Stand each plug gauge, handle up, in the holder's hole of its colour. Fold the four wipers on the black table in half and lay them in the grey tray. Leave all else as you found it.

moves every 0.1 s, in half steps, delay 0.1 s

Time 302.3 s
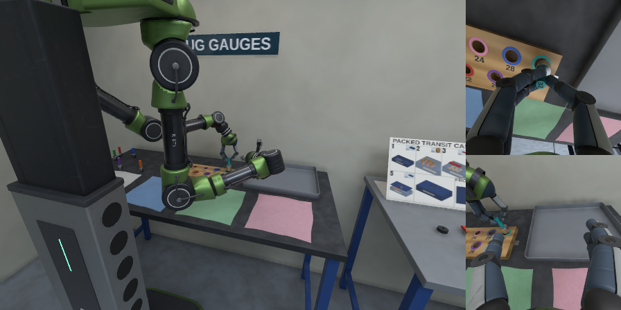C522 R530598478519537591598500480126t500425646i512574647m488574647e455592399 L495619527500600500600500492002t500511645i512494646m488489646e410561475

L496502499500500508500
hold
L498500499501500504500
hold
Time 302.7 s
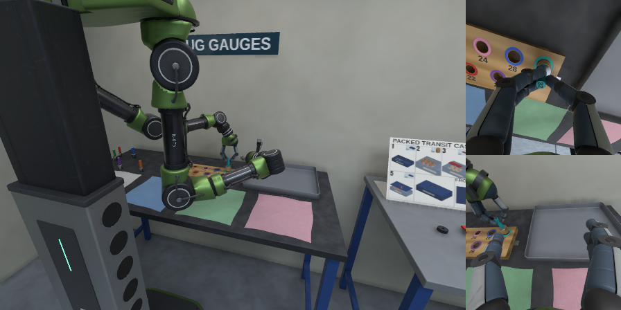C522 R530598478519537591598500480126t500425646i512574647m488574647e455592399 L495620527495600500600505492002t500511645i512494646m488489646e411559476

L498498499501500502500
hold
hold
hold
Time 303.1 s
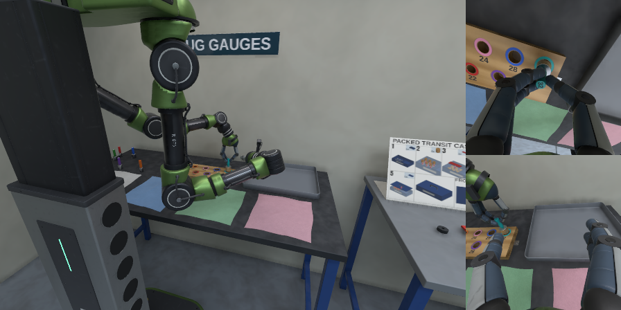C522 R530598478519537591598500480126t500425646i512574647m488574647e455592399 L495620527493600501599507492002t500511645i512494646m488489646e412558476

L498500499
L498502499
L498504499
L497506497
L497510497
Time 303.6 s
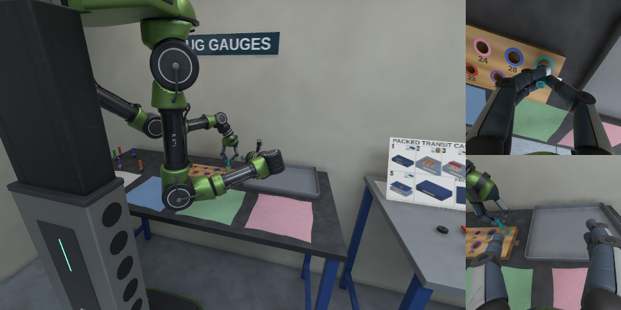C522 R530598478519537591598500480126t500425646i512574647m488574647e455592399 L495621527493600501599507492002t500511645i512494646m488489646e412558476

L495512497
L496514499
L496514499
L498514499
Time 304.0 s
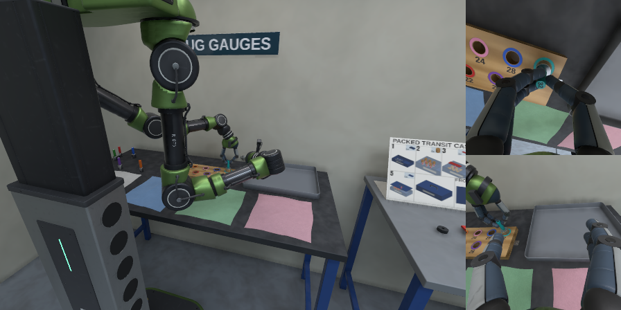C522 R530598478519537591598500480126t500425646i512574647m488574647e455592399 L495624527493600501599507492002t500511645i512494646m488489646e412558476

L498512499
L498508499
hold
hold
